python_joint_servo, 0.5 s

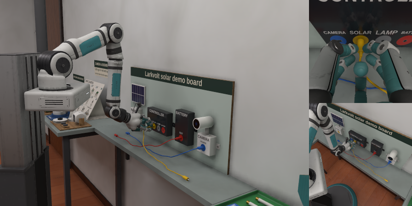R joints -50 60 126 17 -67 146, 459 371 98, 75 47 -47, -1 -70 -72, 24, tips 0 -20 146, 19 -6 147, 11 15 146, 13 -17 93, -18 -6 146. Torso joints 871. Base. Camera 492 -1299 567, 0 98 -19, 100 0 1
arm.servo_j([-0.871, 1.042, 2.191, 0.294, -1.175, 2.546])
arm.gripper.move(0.024)
arm.move_thumb(0.000, -0.020, 0.146)
arm.move_index(0.019, -0.006, 0.147)
arm.move_middle(0.011, 0.015, 0.146)
arm.move_ring(0.013, -0.017, 0.093)
arm.move_little(-0.018, -0.006, 0.146)
torso.move(0.871)
base.move(0.000, 0.000, 0.000)

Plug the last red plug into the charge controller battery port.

arm.servo_j([-0.874, 0.986, 2.258, 0.271, -1.185, 2.547])
arm.move_index(0.019, -0.007, 0.147)
arm.move_little(-0.017, -0.006, 0.145)
